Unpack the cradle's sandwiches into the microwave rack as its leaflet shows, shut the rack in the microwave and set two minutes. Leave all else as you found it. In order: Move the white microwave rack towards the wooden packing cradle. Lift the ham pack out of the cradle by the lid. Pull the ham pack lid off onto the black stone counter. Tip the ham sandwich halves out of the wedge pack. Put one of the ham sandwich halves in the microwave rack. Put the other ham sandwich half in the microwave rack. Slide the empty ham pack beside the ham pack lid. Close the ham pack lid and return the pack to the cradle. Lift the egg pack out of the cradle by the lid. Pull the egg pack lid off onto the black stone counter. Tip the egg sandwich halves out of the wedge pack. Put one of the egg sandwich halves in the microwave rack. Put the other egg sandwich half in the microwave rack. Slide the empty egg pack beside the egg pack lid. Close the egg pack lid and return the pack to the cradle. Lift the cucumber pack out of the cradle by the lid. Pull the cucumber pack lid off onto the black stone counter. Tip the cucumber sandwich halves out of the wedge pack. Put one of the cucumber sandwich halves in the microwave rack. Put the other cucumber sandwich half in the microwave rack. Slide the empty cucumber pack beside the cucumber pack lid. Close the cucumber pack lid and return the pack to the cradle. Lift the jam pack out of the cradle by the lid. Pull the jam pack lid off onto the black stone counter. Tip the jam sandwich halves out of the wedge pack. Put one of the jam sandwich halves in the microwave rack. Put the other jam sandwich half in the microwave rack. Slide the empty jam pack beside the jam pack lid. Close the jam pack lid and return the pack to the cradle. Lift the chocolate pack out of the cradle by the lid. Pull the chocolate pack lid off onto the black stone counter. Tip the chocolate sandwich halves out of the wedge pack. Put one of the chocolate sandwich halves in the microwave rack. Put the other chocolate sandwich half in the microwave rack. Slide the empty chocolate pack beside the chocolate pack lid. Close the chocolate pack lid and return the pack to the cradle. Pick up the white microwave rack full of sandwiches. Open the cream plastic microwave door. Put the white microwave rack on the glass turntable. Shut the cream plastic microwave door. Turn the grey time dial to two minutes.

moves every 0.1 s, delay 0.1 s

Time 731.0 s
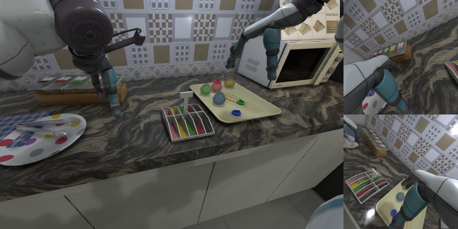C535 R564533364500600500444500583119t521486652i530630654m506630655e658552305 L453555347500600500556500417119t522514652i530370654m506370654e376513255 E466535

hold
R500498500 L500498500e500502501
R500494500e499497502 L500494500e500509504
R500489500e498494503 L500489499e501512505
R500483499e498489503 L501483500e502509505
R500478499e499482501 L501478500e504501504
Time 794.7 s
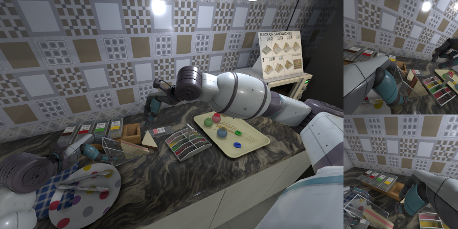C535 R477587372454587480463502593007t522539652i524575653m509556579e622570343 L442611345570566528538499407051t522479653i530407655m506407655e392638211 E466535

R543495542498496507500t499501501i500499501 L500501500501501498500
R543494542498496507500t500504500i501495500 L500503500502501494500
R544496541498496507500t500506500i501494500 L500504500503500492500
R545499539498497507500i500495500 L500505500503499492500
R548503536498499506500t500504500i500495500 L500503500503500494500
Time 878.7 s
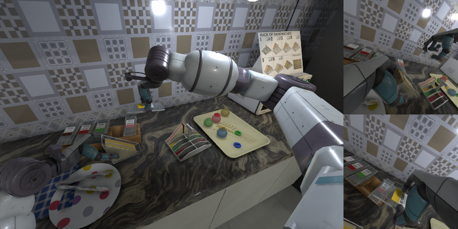C535 R472584393491600496464501593026t525526634i525589635m509556579e600554358 L443610346575559530537499407051t523477653i530405655m506405654e392638209 E466535

R517520545500502503500e512505494 L498501500497501506500
R513532537e509509495 L499500500498501504500
R509544524501501500500 Lt502462489m500511497
R505549514502501498500 L500499500
R502553505502501497500
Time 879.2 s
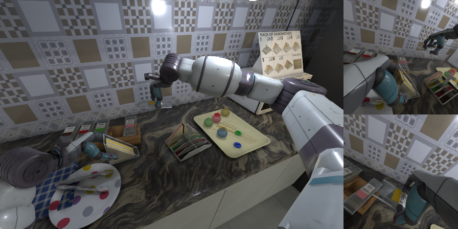C535 R480596414488599494466501594026t525526634i525589635m509556579e606556355 L442610346567569526537499407051t523477653i530405655m506405654e388634213 E466535

R500554502502500497500
R501554501501500497500e497515499
R501553501501501497500e495514500
R501552501502501497500e494515500
R500553500502500497500e492518500
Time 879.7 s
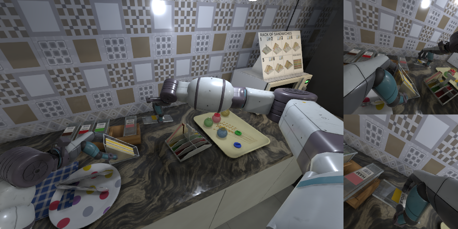C535 R482622416493600497467501594026t525526634i525589635m509556579e604564354 L442610346567569526537499407051t522477653i530405655m506404654e388634213 E466535

R500548501501500497500e493517499
R501540501501500498500e492514500
R500529500501500499500
R501520500
R500510500
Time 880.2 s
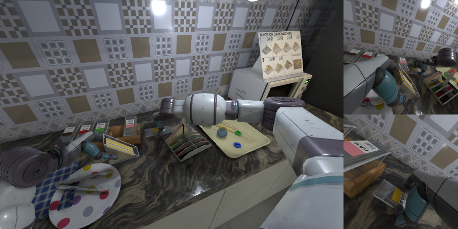C535 R482645417498600498467501594026t525526634i525589635m509556579e600572354 L442610346567569526537499407051t522477653i530405655m506404654e388634213 E466535

hold
hold
hold
hold
hold
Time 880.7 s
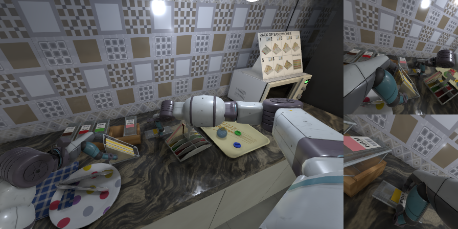C535 R482646417497600499467500594027t525526634i525589635m509556579e600573355 L442610346567569526537499407051t522477653i530405655m506404654e388634213 E466535

hold
L499500502
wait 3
Rt500514496i502486495
Rt500503499i500496499
Rt500499500i500500501
Ri500501500
Rt500498500
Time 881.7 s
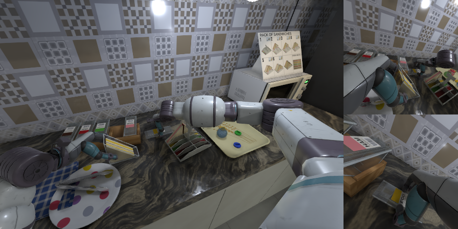C535 R482646417497600499467500594027t525525633i525590634m509556579e600573355 L442610346567569526537499407051t522477653i530405655m506404654e388634213 E466535

Ri500502500
Rt500497502i500503502
Rt500497503i499503503
R501502500i499503503
R501496500t500497503
R501488500t500497502i499503502
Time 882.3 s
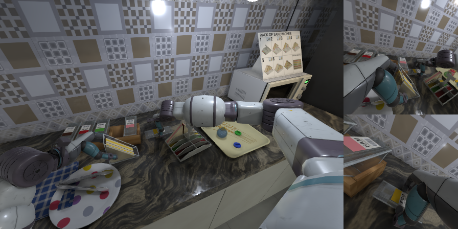C535 R482646417497600499467500594030t524523635i525592635m509556579e600573355 L442610346567569526537499407051t522477653i530405655m506404654e388634213 E466535

R500475501
R500467500t500501499i500500499m500499506
R500473499i500499499m500498509
R500484499t499502498m500499510
R499492500m500500507
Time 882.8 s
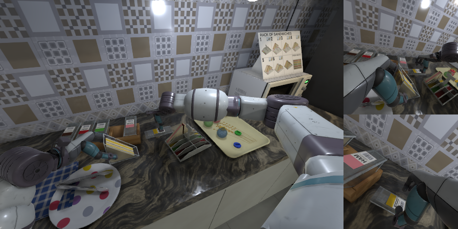C535 R482634417497600499467500594031t525522635i524593636m509554586e602569355 L442610346567569526537499407051t522477653i530405655m506404654e388634213 E466535

R500495501m500501505 L500501501
hold
Rm500500502
hold
hold
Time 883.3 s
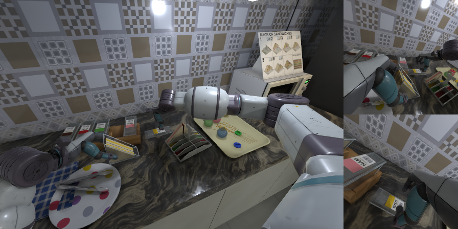C535 R482632417497600499467500594030t523523634i524593636m509554592e602568355 L442610346567569526537499407051t522477653i530405655m506404654e388634213 E466535

hold
hold
R501500499
R501500498e501496500
hold
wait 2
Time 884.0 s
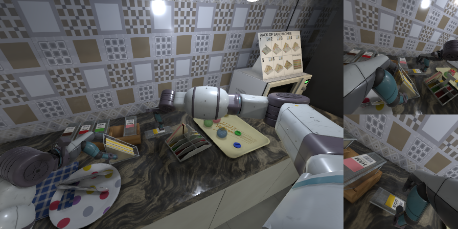C535 R482632416497600499467500594030t523523634i524593636m509554592e602568355 L442610346567569526537499407051t522477653i530405655m506404654e388634213 E466535

hold
Rt501499502i500502503
Rt501493510i498510512
Rt502480517i497523517
Rt501470516i498530513
Rt500472508i500524504
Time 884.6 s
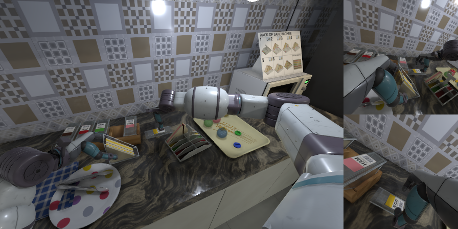C535 R482633416497600499467500594044t525515644i522605649m509554592e602568355 L442610346567569526537499407051t522477653i530405655m506404654e388634213 E466535

Rt497484501
Rt496493498
hold
hold
hold
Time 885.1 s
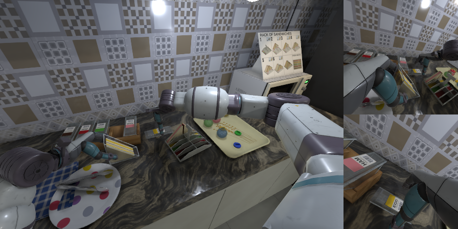C535 R482633416497600499467500594082t522487652i522624654m509554592e602568355 L442610346567569526537499407051t522477653i530405655m506404654e388634213 E466535

R502490501499500504500t500504501i499499500
R504478501497500509500t500509501i499496500
R507465502495501514500t500512502i499493500
R508459500494501517500t500513501i500493499
R506456493494500519500t500512500i500495498
